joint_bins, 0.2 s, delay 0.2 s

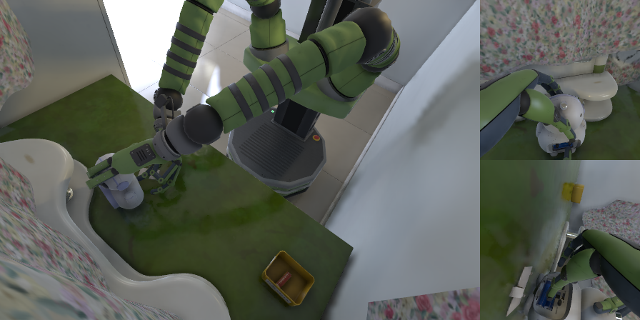R joints -24 60 -28 91 -47 -46 -45, 843 -51 45, 91 1 -41, -1 100 0, 30, tips 16 8 146, 15 72 143, 7 35 81. L joints -12 61 5 61 15 9 -6, 877 -77 137, 15 -56 -82, -97 6 -22, 74, tips 18 -5 147, 26 -92 144, 7 -96 144. Torso joints 360. Camera 975 293 644, -50 -28 -82, -61 78 11

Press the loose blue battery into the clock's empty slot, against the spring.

129 129 128 124 125 130 131 64 128 127 128 128 129 129 128 128 130 128 127 128 130 128 127 128 128 128 128 128 128 128 128 128 128 128 128
